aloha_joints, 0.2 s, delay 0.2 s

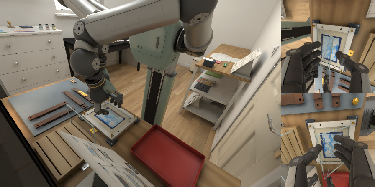R joints 114 15 -109 112 -71 13 6, 460 -30 122, 7 0 -100, -100 0 -7, 28, tips 0 -24 145, 23 22 146, 0 22 146, -23 22 147. L joints 118 11 -126 87 -69 49 -20, 490 83 139, -37 -1 -93, 93 0 -37, 35, tips 0 28 145, 23 -26 146, 0 -25 147, -23 -26 147. Torso joints 690. Base. Camera 763 404 498, -69 -46 -56, -60 79 11
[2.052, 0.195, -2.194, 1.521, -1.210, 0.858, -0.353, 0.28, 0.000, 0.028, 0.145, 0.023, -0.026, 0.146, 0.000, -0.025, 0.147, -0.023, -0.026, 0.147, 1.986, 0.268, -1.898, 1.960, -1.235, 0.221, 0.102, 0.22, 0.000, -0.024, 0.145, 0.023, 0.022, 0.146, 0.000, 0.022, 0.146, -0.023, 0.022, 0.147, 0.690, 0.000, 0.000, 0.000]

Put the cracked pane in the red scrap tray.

[2.038, 0.188, -2.187, 1.517, -1.203, 0.846, -0.340, 0.28, 0.000, 0.029, 0.145, 0.023, -0.026, 0.147, 0.000, -0.026, 0.147, -0.023, -0.026, 0.147, 1.989, 0.262, -1.893, 1.981, -1.243, 0.218, 0.124, 0.10, 0.000, -0.014, 0.142, 0.023, 0.022, 0.147, 0.000, 0.022, 0.147, -0.023, 0.022, 0.147, 0.689, 0.000, 0.000, 0.000]
